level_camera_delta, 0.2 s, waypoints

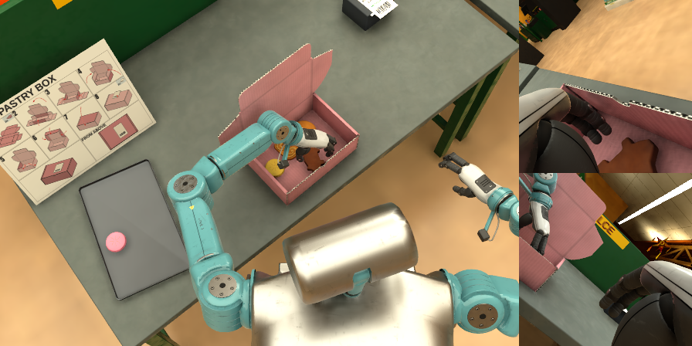R 402 1397 596, -32 82 47, -46 -57 68, 60, tips 15 9 124, 21 84 125, 5 84 125. L 60 1483 708, 0 100 0, -97 0 -25, 62, tips 15 -8 124, 21 -85 126, 4 -85 125. Base. Camera 1527, -6 91 40, 100 6 0

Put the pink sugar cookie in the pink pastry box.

R500500500500499499499t500500500i500500500m500500500 L498434498500500500500t500500500i500499500m500500500 B500500500
